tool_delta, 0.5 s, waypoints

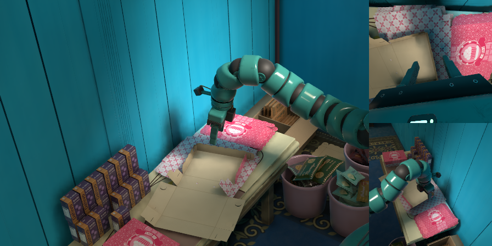R -5 1209 1553, -17 98 6, 37 0 93, 60. Camera 1296, -5 60 80, 100 9 0

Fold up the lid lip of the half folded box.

R493499469500500499499
